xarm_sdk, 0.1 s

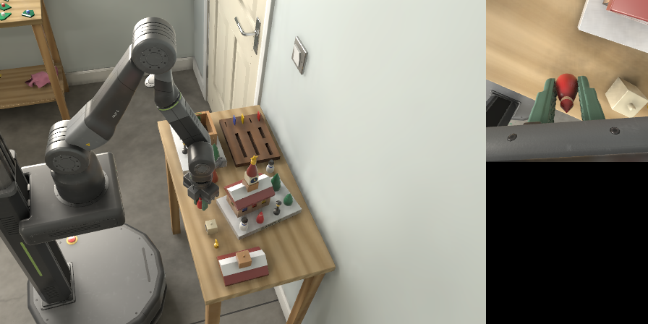R 414 -130 44, 0 0 -100, 56 -83 0, 24. Base. Camera 210 -938 1273, 24 59 -77, 95 -30 7
arm.set_servo_cartesian([413.6, -130.2, 43.6, -179.9, 0.1, 33.8])
arm.set_gripper_position(186)
base.move(0.0, 0.0, 0.0)

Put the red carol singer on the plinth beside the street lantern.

arm.set_servo_cartesian([397.7, -77.9, 70.0, -179.8, 0.2, 33.0])
arm.set_gripper_position(125)
base.move(0.0, -0.1, 0.0)
